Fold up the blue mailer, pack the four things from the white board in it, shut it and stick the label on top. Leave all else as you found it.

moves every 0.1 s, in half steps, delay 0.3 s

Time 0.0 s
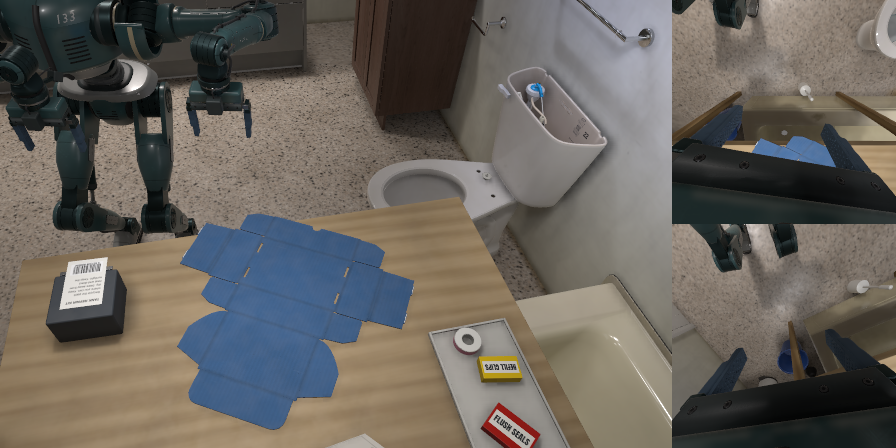C549 R345701478499600501600501500110e273662491 L441692488500600499600500499110e459658558

hold
R500494500 L500494500
R500480500e500482500 L500480500e500482500
R500464500e500464500 L500464500e500464500
R500452500e500452500 L500452500e500454500
R500450500e500452500 L500450500e499452499
R500454500e500456500 L500454500e500456500
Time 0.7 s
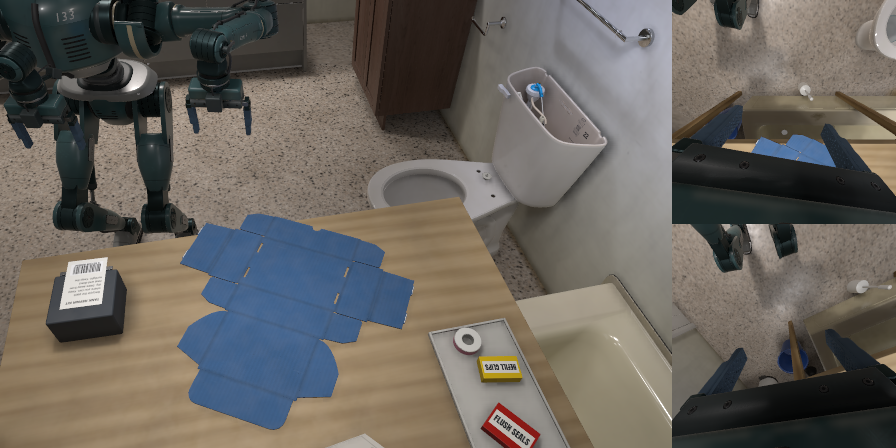C549 R345697478499600501600501500110e273660491 L441689488500600499600500499110e459657558

R500462500e500460500 L500462500e500460500
R501474501e499468499 L500474500e501466501
R500488500
hold
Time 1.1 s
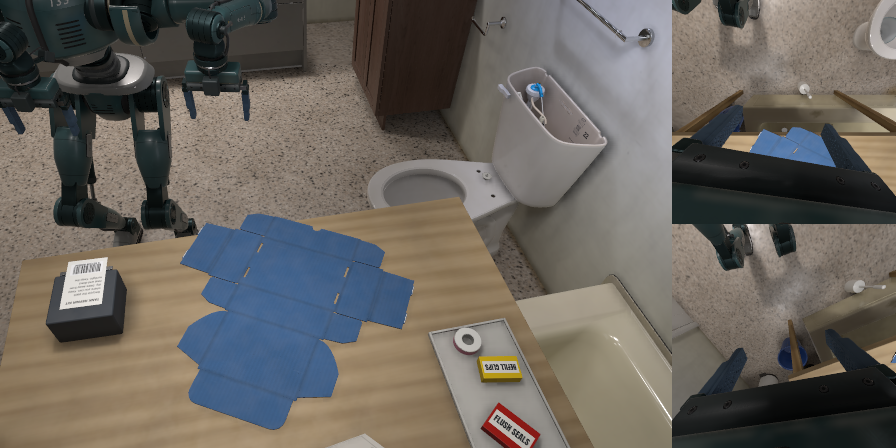C549 R345687478499600501600501500110e273650491 L441679488500600499600500499110e459647558

hold
hold
hold
hold
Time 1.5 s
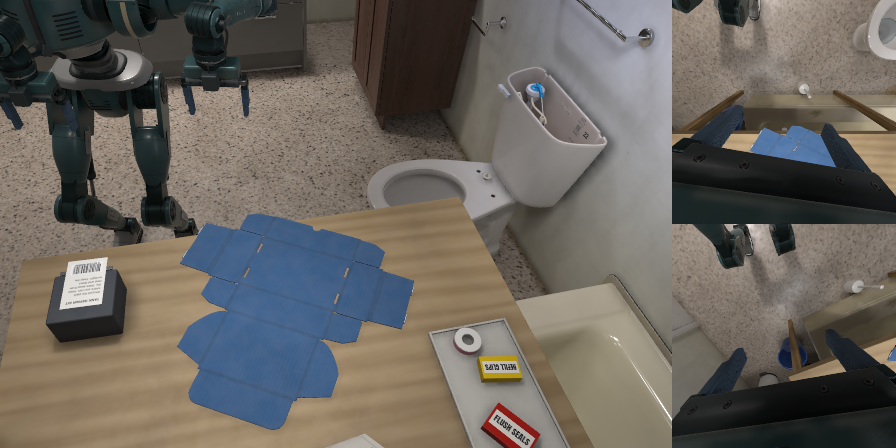C549 R345685478499600501600501500110e273646491 L441677488500600500600500499110e459642558

B501502500
B502504501
B503507502
B504510503
B506513504
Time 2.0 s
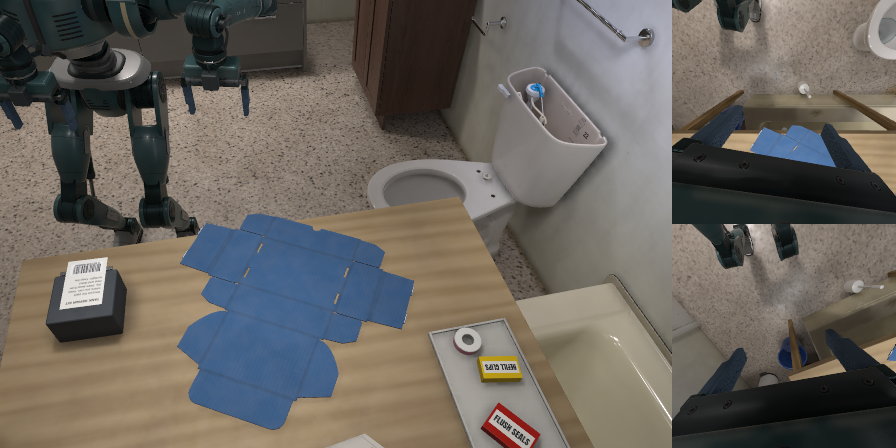C549 R345685478500600501600500500110e273646491 L441676488500600499600500499110e459642558

B507516504
L500500500 B508519505
B509521506
B510523507
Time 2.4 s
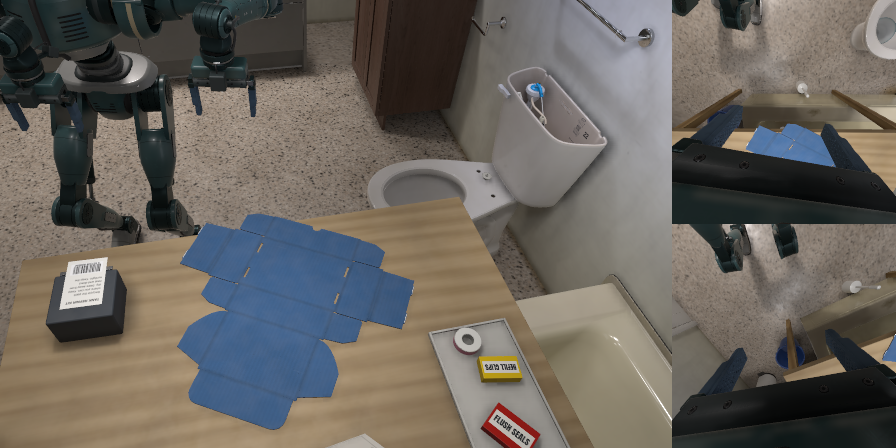C549 R350685477500600501600500501110e278646489 L446676487500600499600500500110e463642558

B511525507
B512527507
B513529508
B513531508
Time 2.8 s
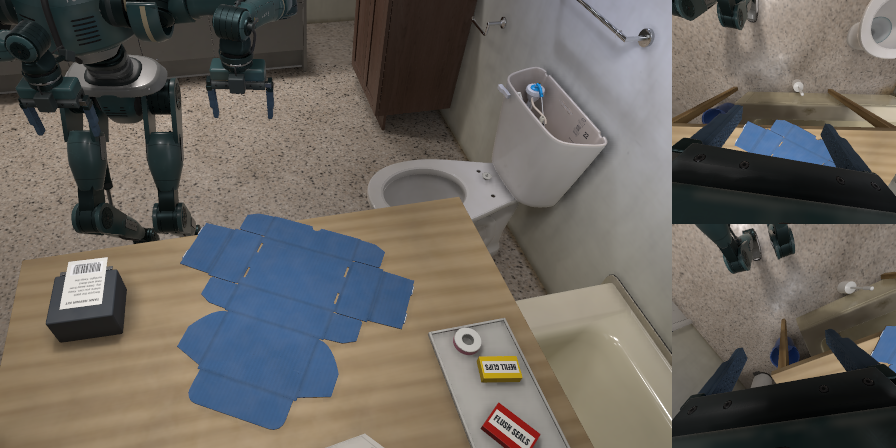C549 R360685473499600501600500502110e289646484 L456676485500600499600500502110e473642556

B514533509
B515535510
B516536510
B516537510
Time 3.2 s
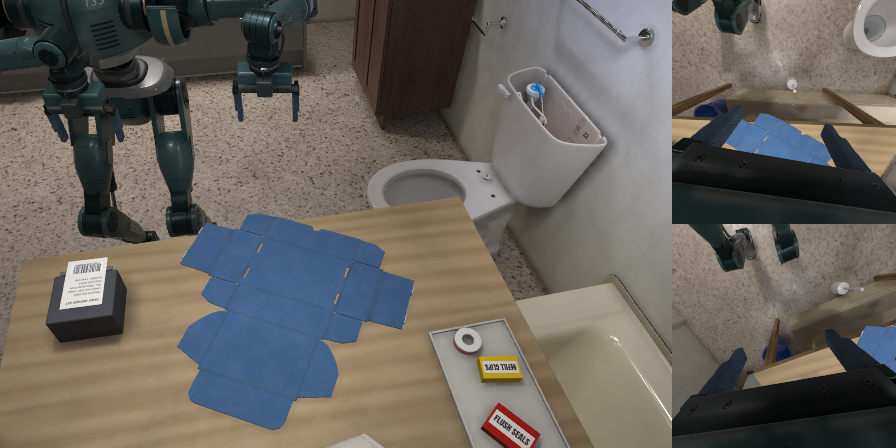C549 R375685469499600501600501505110e303646478 L471676483500600499600500504110e485642554

B516538510
B517539511
B517539511
B517540511
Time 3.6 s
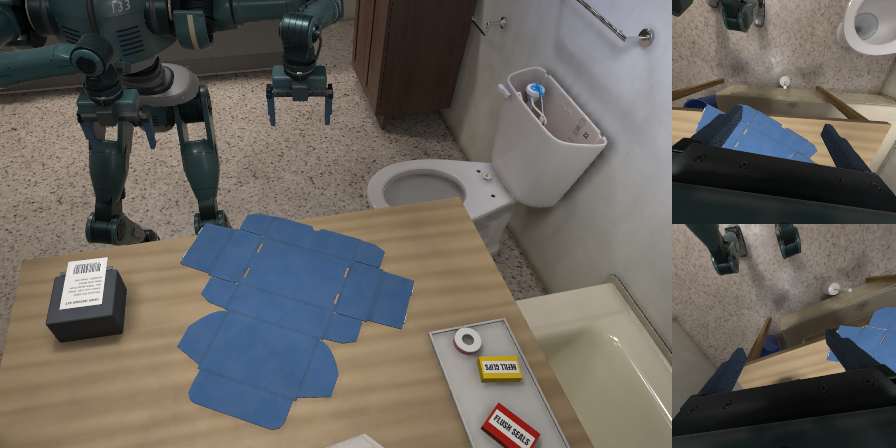C549 R394685464499600501600501508110e322646471 L489676481500600499600500507110e502642552

B517541511
B518541511
B518540511
B517540511
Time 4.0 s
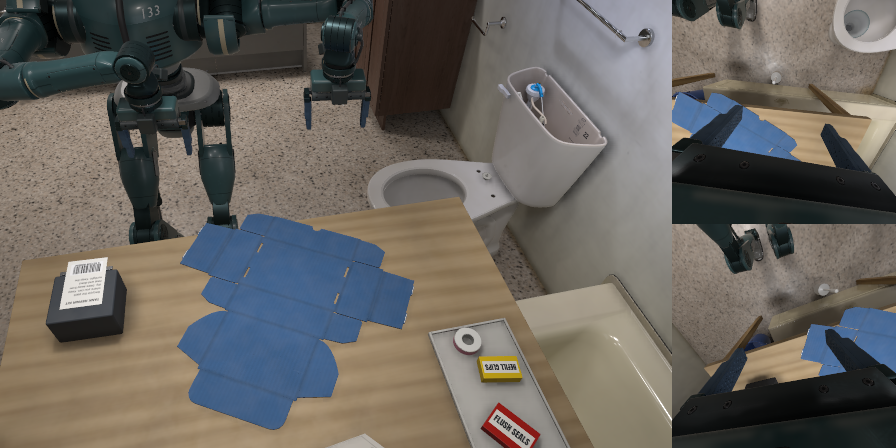C549 R415685459499600501599501511110e342646464 L509676479500600499599500511110e520642551

B517540511
B517539511
B516538510
B515536510
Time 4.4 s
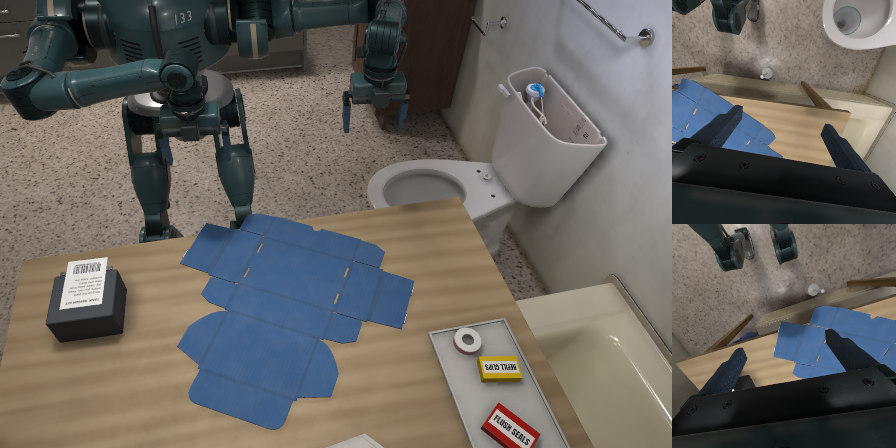C549 R436685454499600501599501514110e364646457 L530676478500600500599500514110e538642550

B515535509
B515534509
B514532509
B513530509
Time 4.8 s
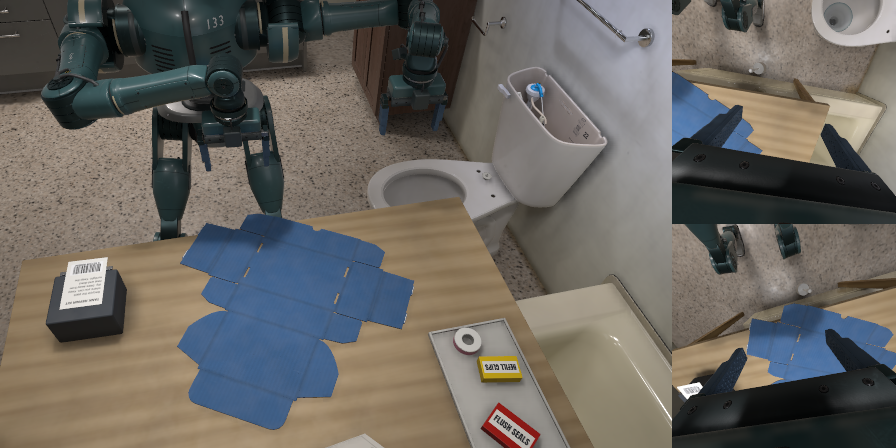C549 R457685451499600501599501517110e384646451 L550676477500600499599500517110e555642550

R499500501 B512528508
B512526507
B511524506
B510522506
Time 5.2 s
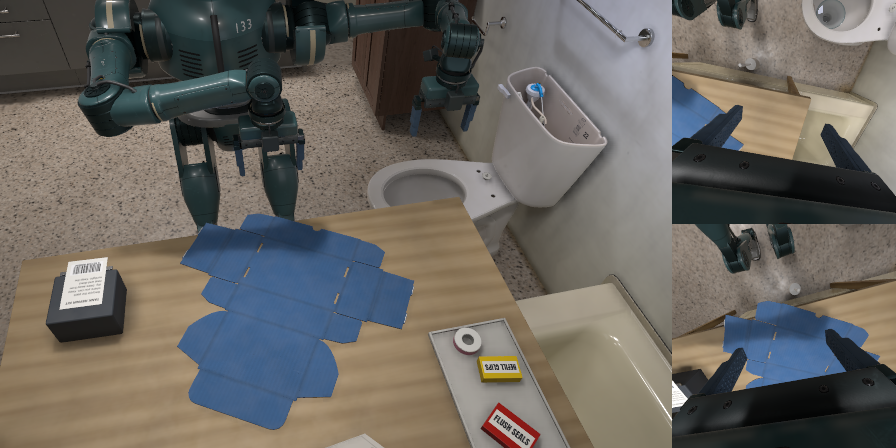C549 R474685449499600500598501520110e402646447 L566676477500600499598500520110e570642550

B508520505
B507517505
B506514504
B505511503
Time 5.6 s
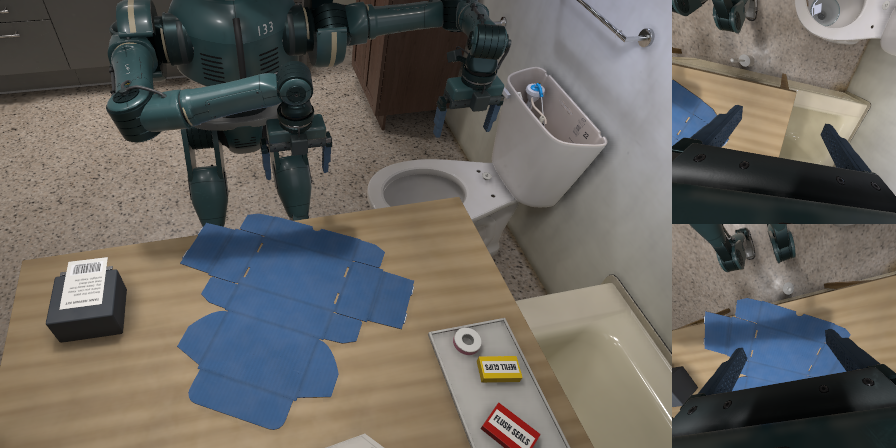C549 R488685447499600500598501522110e415646444 L579676478500600500598500521110e581642550

B504509502
B503506502
hold
hold
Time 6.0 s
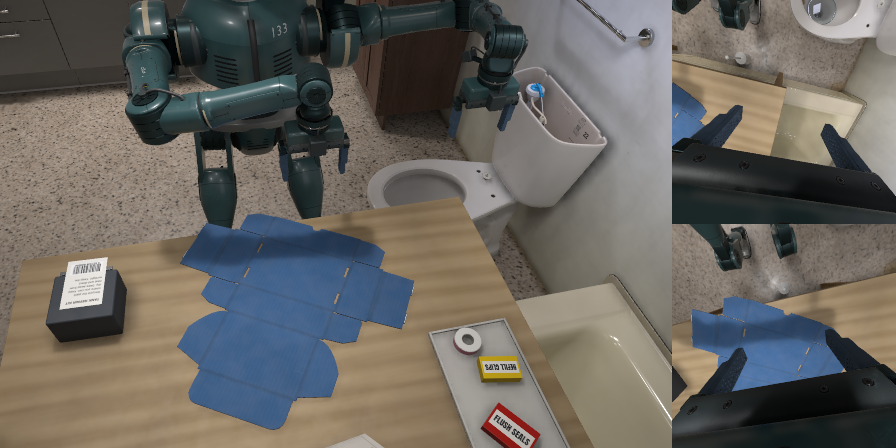C549 R496685446499600500597501523110e423646442 L587676478500600500597500523110e588642551

hold
hold
L501500496497502500500
L499500489493504499500
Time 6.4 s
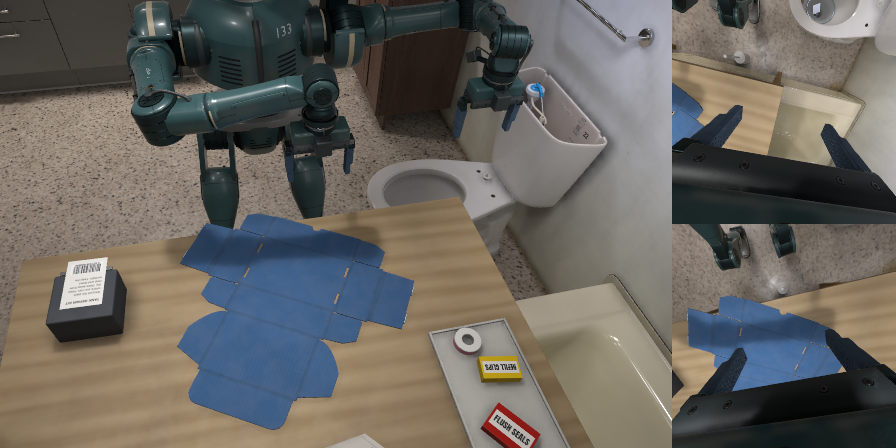C549 R498685446499600500597501523110e425646442 L589676478500600500597500523110e590642551

L498500482489506498500
L497500476484508497500
L497498468479510497500
L498496460474514496500
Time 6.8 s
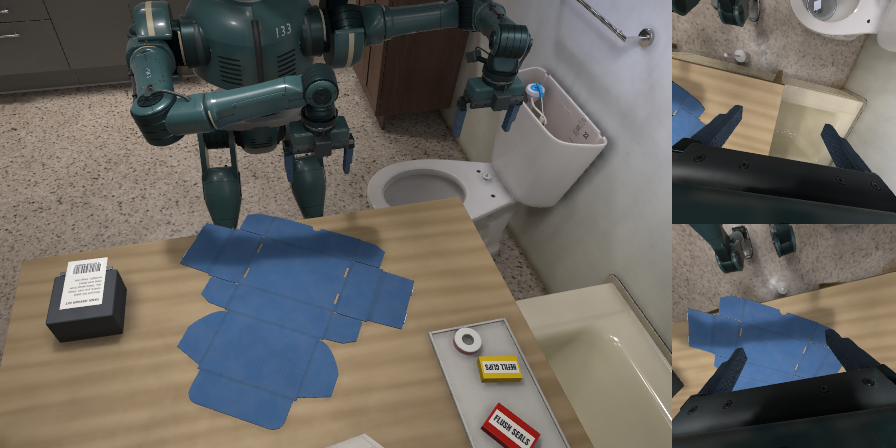C549 R497685446499600500597501523110e425646442 L588676477500600497598500522110e590643551

L497492455470516492500
L497488449465518491500
L495482445462520488500
L497476444458520484500
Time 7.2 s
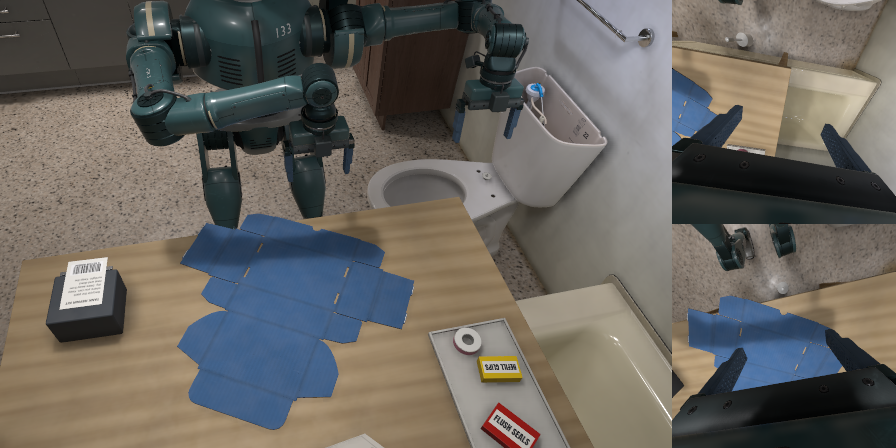C549 R497685446499600500597501523110e425646442 L588676470502598482599500514110e590644552

L498470442455522481500
L501462442452522476500
L501456445452522470500
L499448451450524463500
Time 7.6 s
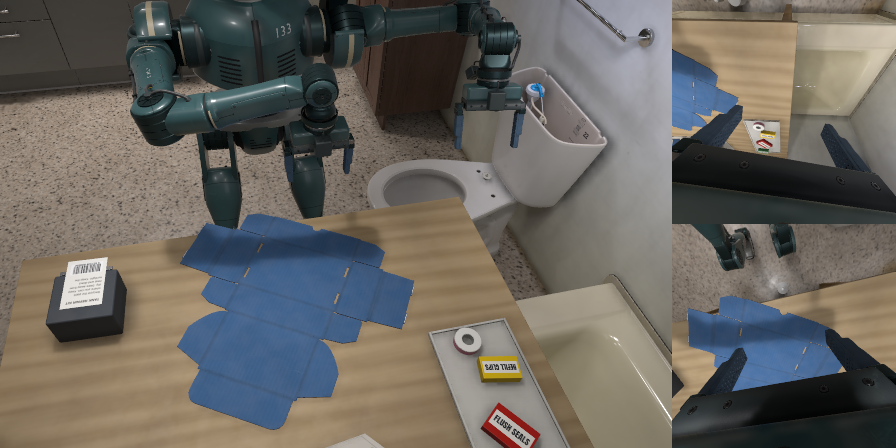C549 R497685446499600500597501523110e425646442 L587672459507589456600493501110e590648554

L495440455449526458500
L489432461448526451500e496520526
L483424468447526442500e494516524
L470416476447528434500e494512524
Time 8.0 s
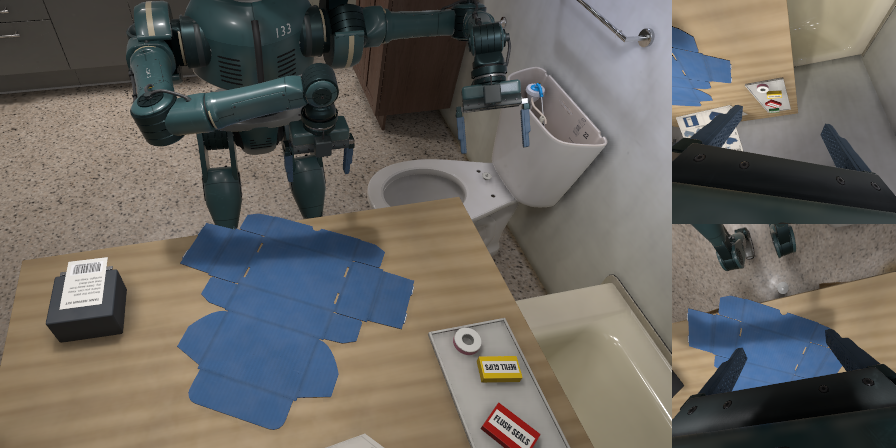C549 R497685446499600500597501523110e425646442 L587663447513566426595470490110e589653558

L456406483448532427500
L441404491449532419500
L429410496452530415500
L416424501457530413500
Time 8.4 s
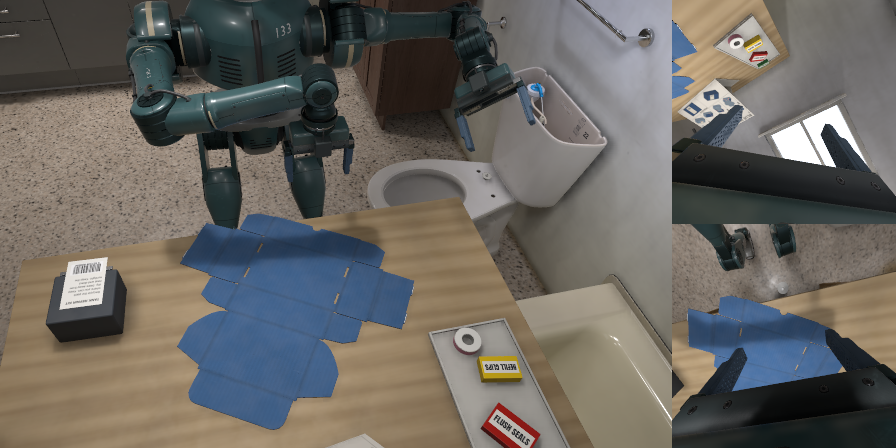C549 R497685446499600500597501523110e425646442 L583647440515526404571430492110e588657563

L408436504459530410500
L400452507461528409500
L397470510465528407500
L397492513468530407500
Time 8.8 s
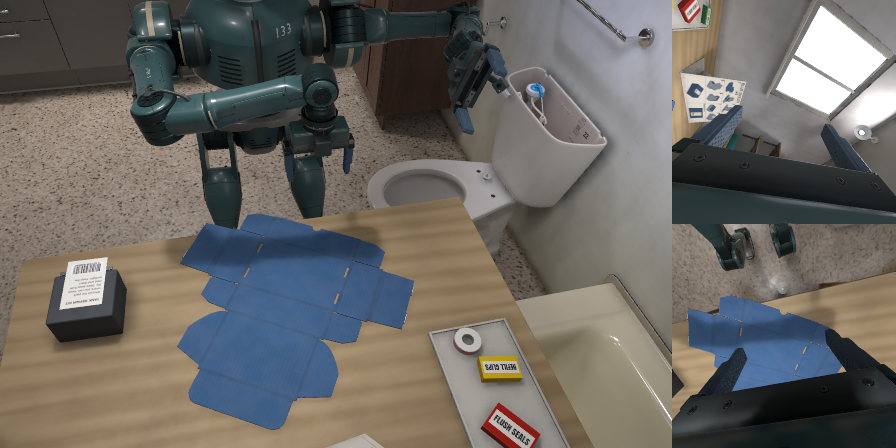C549 R497685446499600500597501523110e425646442 L568628439495486401517402513110e588657564

L400516516470530407500
L407536517473530407500
L417554518476528406500
L433570515479528409500
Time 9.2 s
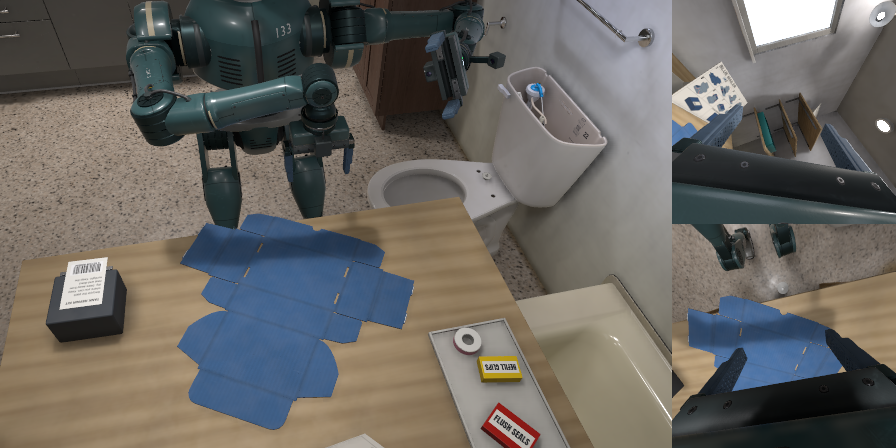C549 R497685446499600500597501523110e425646442 L546621441460476411458419541110e589654560

L449582516482528412500
L468588515485528414500
L484592512488526417500
L500590508490524421500
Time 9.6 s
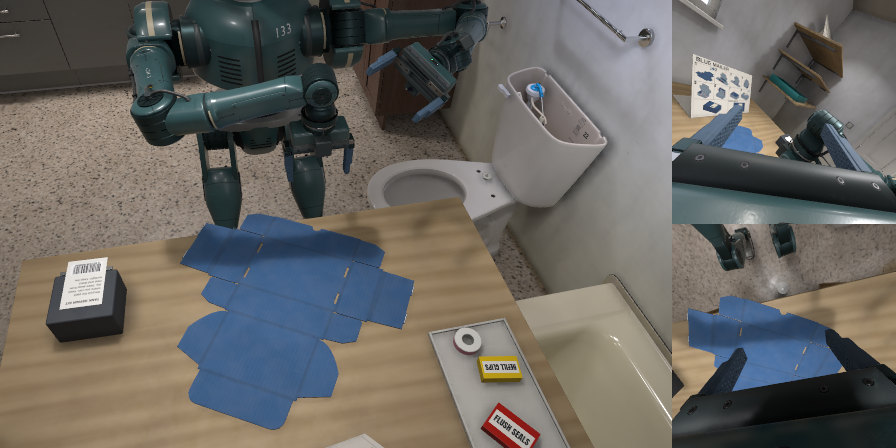C549 R497685446499600500597501523110e425646442 L528632445433498426430470565110e590651555

L516586506493522424500
L530582502496520427500
L540574500497516431500
L545562500499514438500
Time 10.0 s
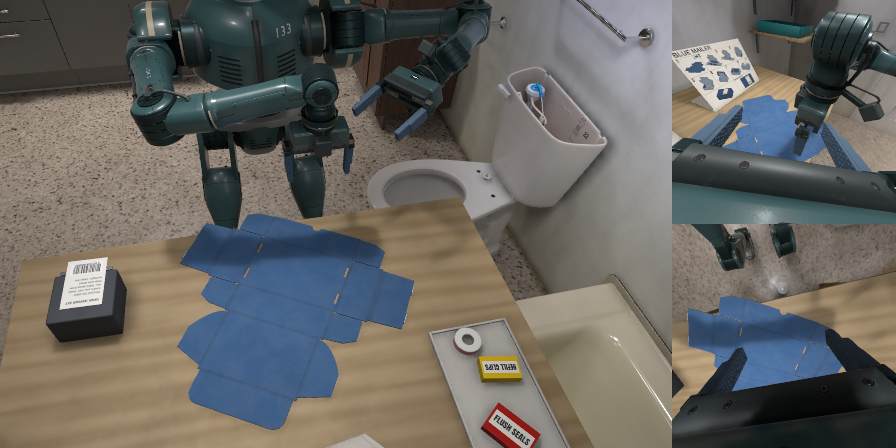C549 R497685446499600500597501523110e425646442 L524652447430535438441520578110e590648550

L551552500501512442500
L552542498501510445500
L551532497501508450500
L548526497500508457500
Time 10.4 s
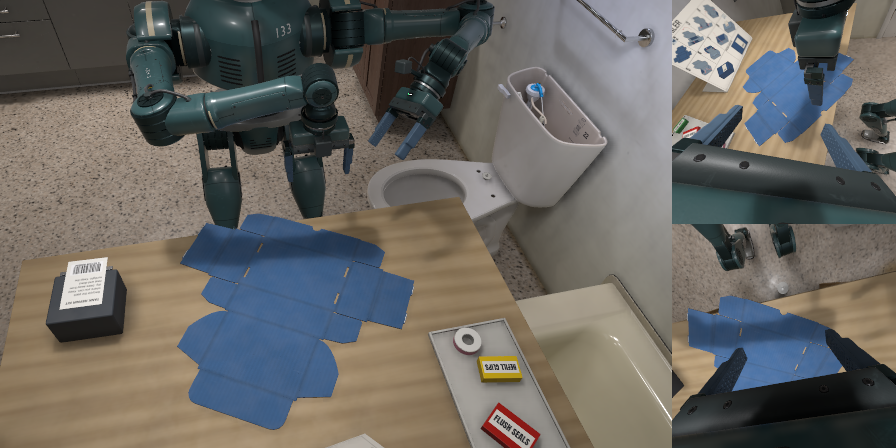C549 R497685446499600500597501523110e425646442 L532668448448565444469546583110e590646546

L542520498502506464500
L537514498504504469500
L532508497503502473500
L525506499502502480500
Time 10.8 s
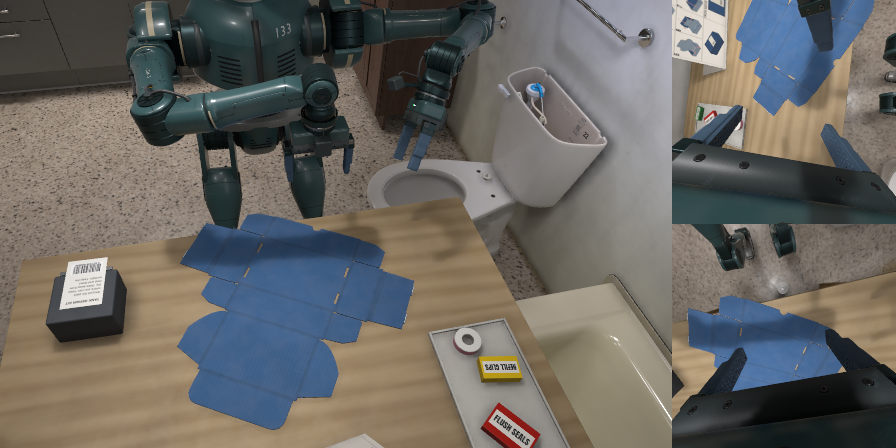C549 R497685446499600500597501523110e425646442 L543675447472580447494553584110e590645543

L520504499499502486500
L511502499500500492500
hold
hold
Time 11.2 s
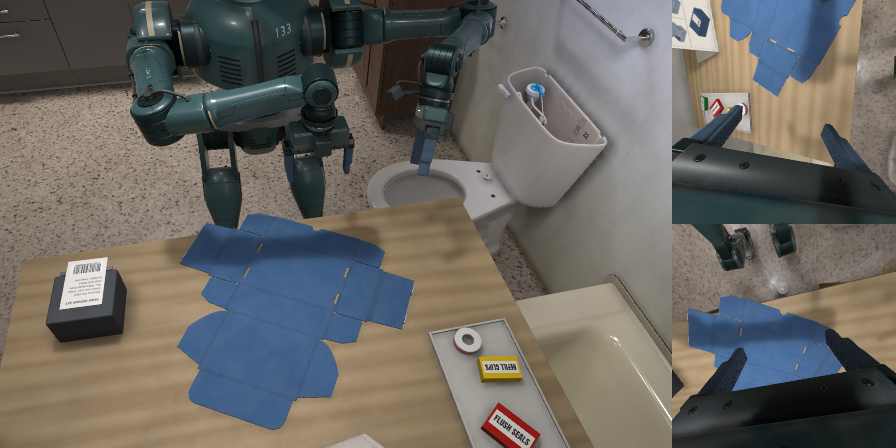C549 R497685446499600500597501523110e425646442 L550678446487585449506552585110e590644541

L500500500
hold
R499502499 L499502499501498501460
R486518471492508503500e481484497 L490516475509474511460
R468538434480518504500e467484492 L477534448517444523460
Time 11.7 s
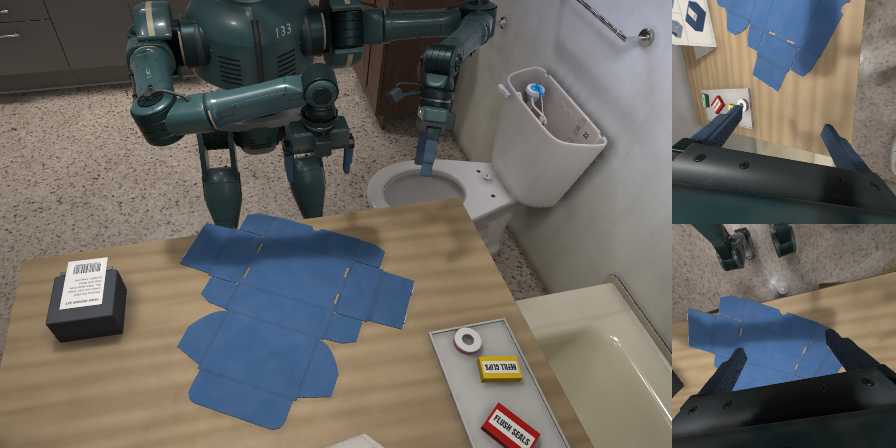C549 R497685446499600500597501523110e425646442 L552678446490585449508552585110e590644541

R458548412475522504500e463494491 L469544430521426527460
R456554410475522504500e465510491 L469546427521418527460e469466390
R457552413475522504500 L470546428518416524460e459474389
R457550413473522503500 L470548425516416525500e454486395
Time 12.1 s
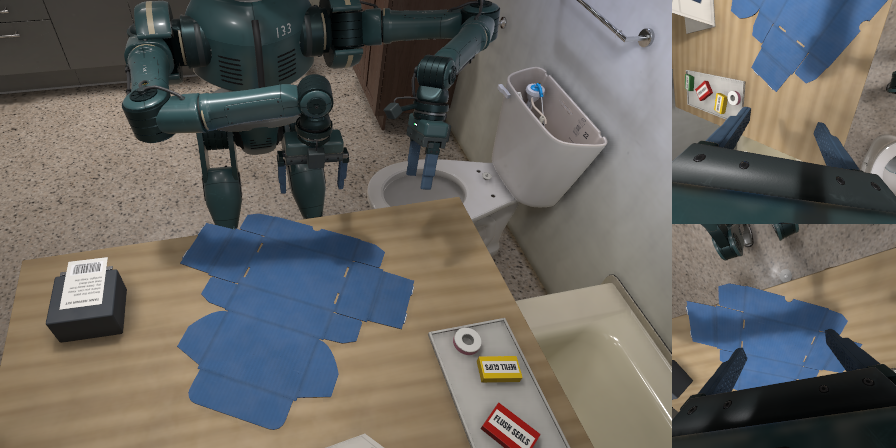C549 R493690437497600491599504515110e422644441 L548683439493589454479544588084e589641533

R456552410473522500500 L470554420511416523500
R458552412473522500500 L472556414507418522500
R457552413472522499500 L476560409501422523500
R455550412472520499500 L480564405496428523500
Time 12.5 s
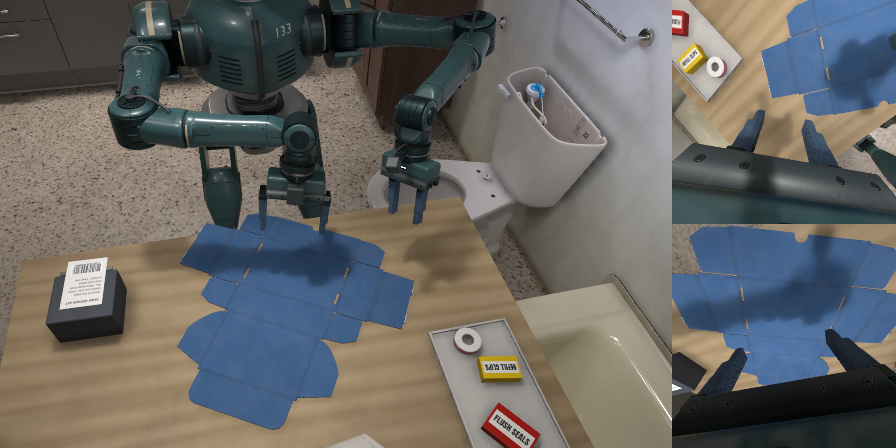C549 R483701418491596473600509497110e415647439 L541693423501594466425523562048e581636509

R455550412470520498500 L484566403490438523500
R458552415471520496500 L487566403484446524500
R468556434479514497500 L492566404483452525500
R481560459486508498500 L495564407483456525500
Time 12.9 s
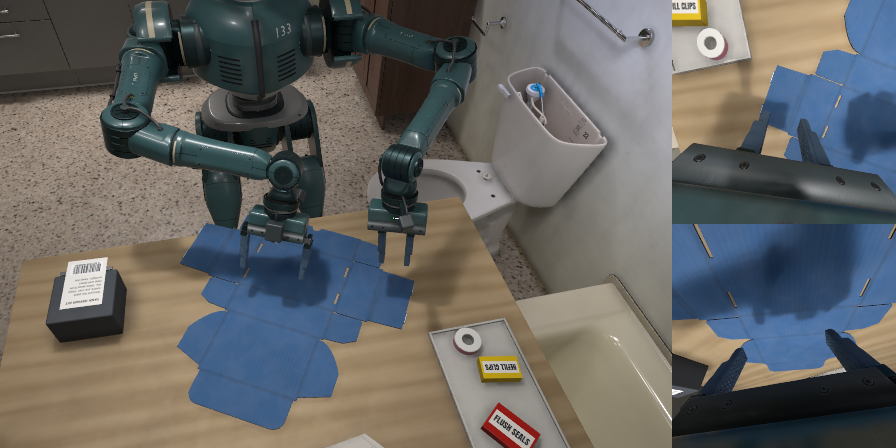C549 R474713400486589456598506480110e410651438 L536706403502595469401507513040e569641490

R493552483 L498544436487470518500
R500538497 L500518473
R502520504 L502498494496496502500
hold
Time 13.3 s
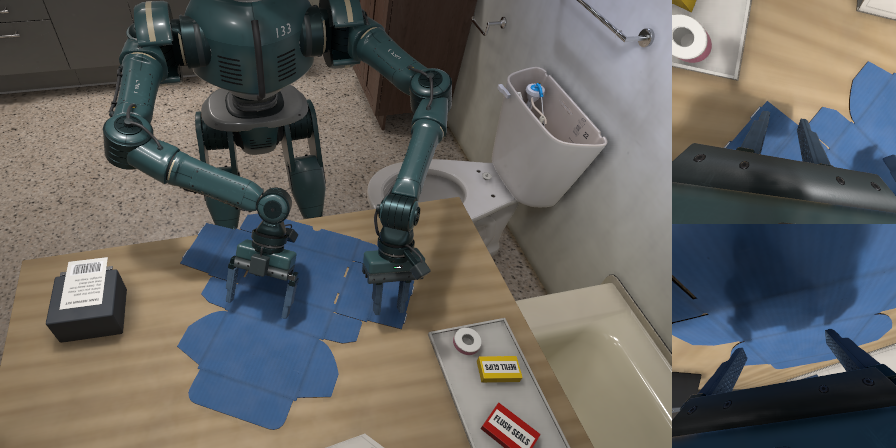C549 R467725387483582445595500470110e408658438 L534721384498591460403488479040e556653478

R515504516501488499500
R532504531504474498500
R542504534504464498500
R543504527504464498500
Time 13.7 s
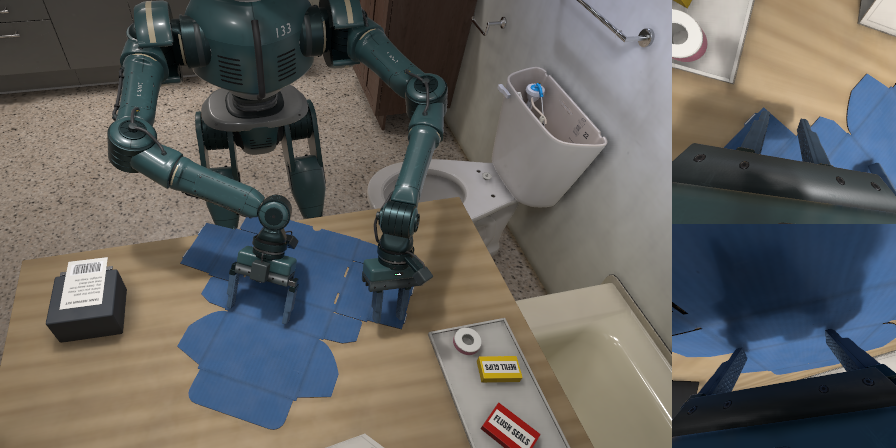C549 R468728387483582445596501471110e409661439 L534721382497590457404486476040e554656477

R542502522503462497500
R541502520500462497500
R539502519499462499500
R538504518499464499500
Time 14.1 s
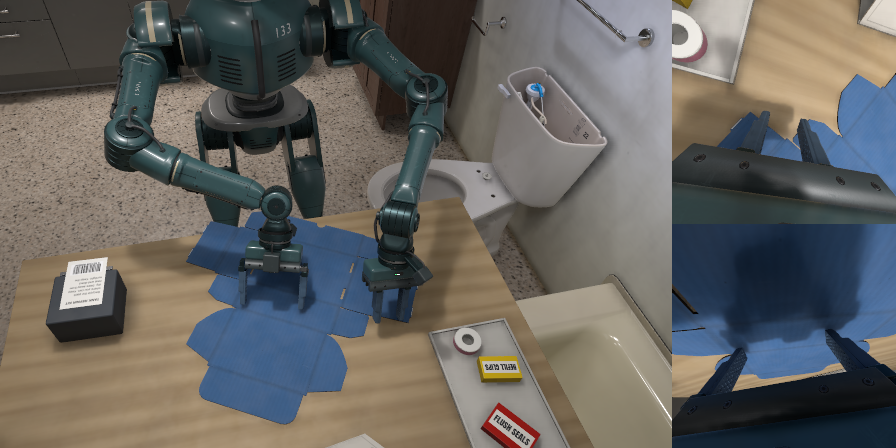C549 R476728393497583444600501496110e408660438 L534721382497590457404486476040e554656477

R525502511499476499500
R506502502499490499500
R497502497
hold
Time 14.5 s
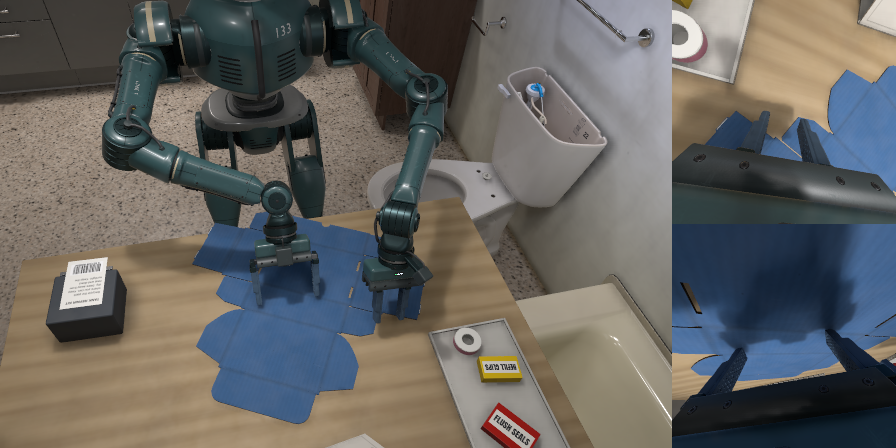C549 R484728397512582444598501522110e407659438 L534721382497590457404486476040e554656477

hold
hold
R500486497 L514504499504536490500
R504468498 L528508498510570480500
R520462499 L530520500512570481500
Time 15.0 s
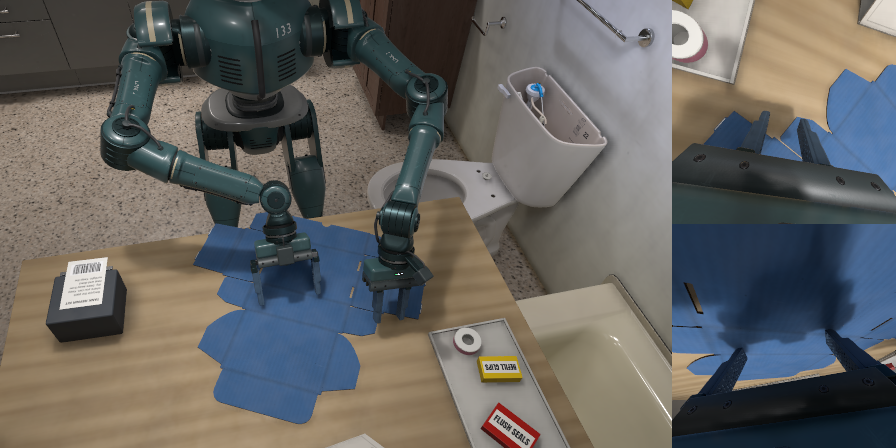C549 R484728397514582444597501524110e406659438 L534721382497590457404486476040e554656477

R530472500 L520530502509554487500
R524484500 L513536503505532491500
L507530501
L501516501
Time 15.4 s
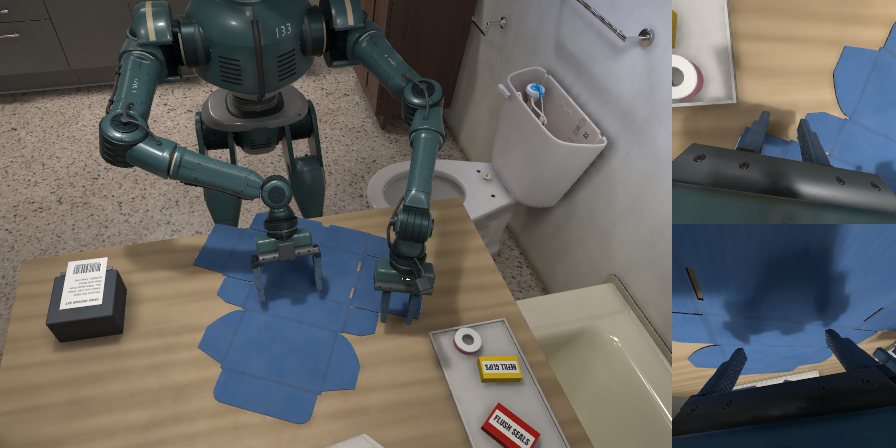C549 R485723397514582444597500524110e407657438 L538723382492593464401496512040e552659475

hold
hold
hold
hold
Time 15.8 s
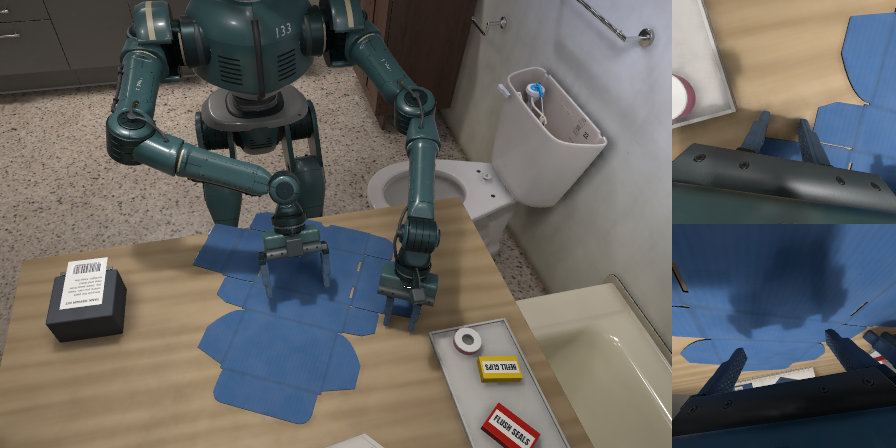C549 R488721397514582444597500524110e410656438 L540728382491594467403500526039e549662474

R501502499
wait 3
L503504508507500498500
L505502521514498496500
L511502539517492496500
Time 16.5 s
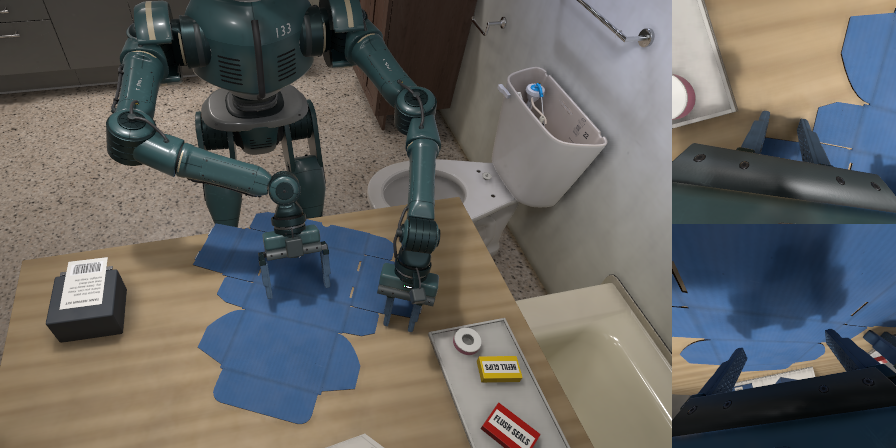C549 R489722397514582444597500524110e410656438 L540728382491594467403500526040e549662474

L517502553515486495500
L520502558511480497500
L515502559507478498500
L512502559506478500500e550476534
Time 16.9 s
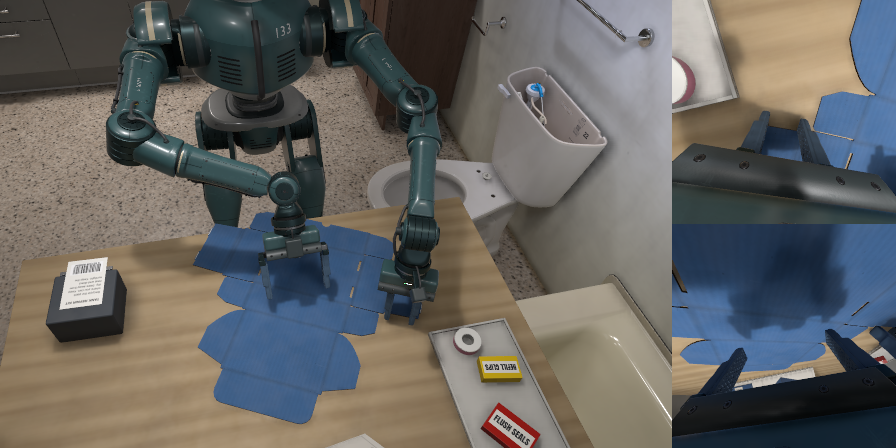C549 R489722397514582444597500524110e410656438 L541729388494597475402499522040e550661475

L509502559503478500500e548474537
L509502562501478501500
L509502562501478501500
L509502559501478499500
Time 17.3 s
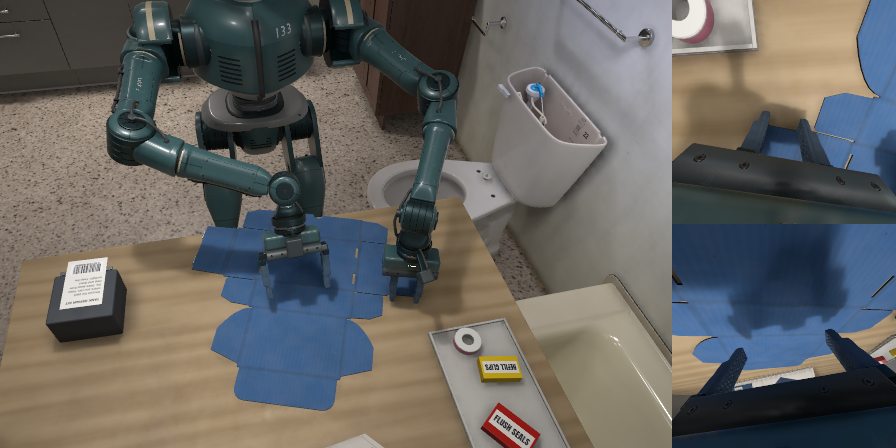C549 R489722397514582444597500524110e410656438 L545729400499598479400500506040e561657482

L509502556501480499500
L506502535503488500500
hold
hold
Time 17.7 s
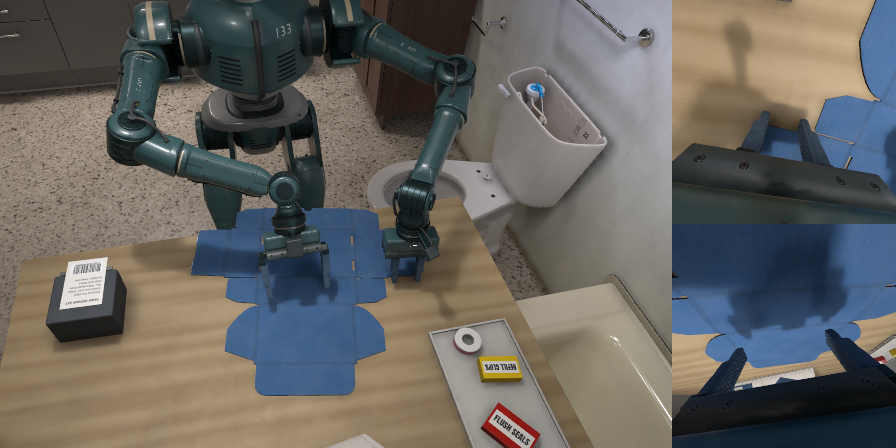C549 R489722397514582444597500524110e410656438 L547729413502598478401500489040e571652491

L500502500
R497502500500502500500
R483510507500516500500
R471518514501528499500
